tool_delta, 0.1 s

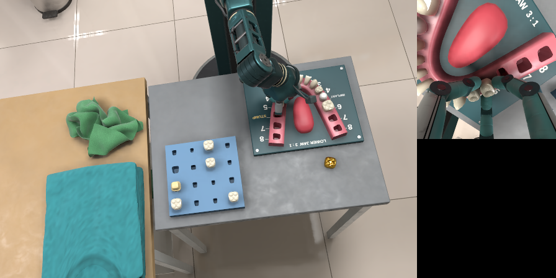R 74 1051 519, 1 100 0, -93 1 -36, 20, tips 0 -18 152, 15 9 152, -16 9 152. Base. Camera 1110, -12 92 37, 99 12 0

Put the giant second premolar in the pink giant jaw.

R500500503500500500502t500499500i501500500m499501500 B500500500
